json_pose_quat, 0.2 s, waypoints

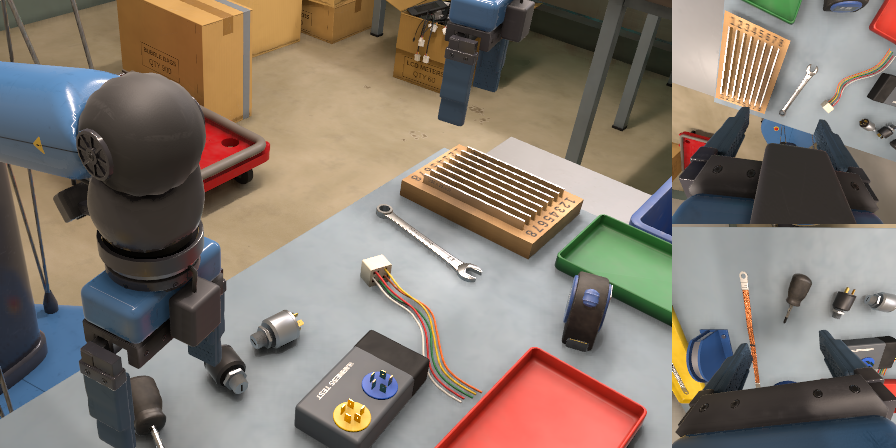R 557 -301 888, 0 0 -100, 0 100 0, 94. L 614 167 971, 0 0 -100, 0 -100 0, 94. Camera 854 -620 1353, -37 73 -58, 87 49 7
{"right": {"position": [0.557, -0.301, 0.888], "rotation": [0.000, 0.000, -1.000, 0.000], "gripper": 0.094}, "left": {"position": [0.614, 0.167, 0.971], "rotation": [0.000, -1.000, 0.000, 0.000], "gripper": 0.094}}

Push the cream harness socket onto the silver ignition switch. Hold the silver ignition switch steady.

{"right": {"position": [0.557, -0.301, 0.887], "gripper": 0.091}, "left": {"gripper": 0.088}}
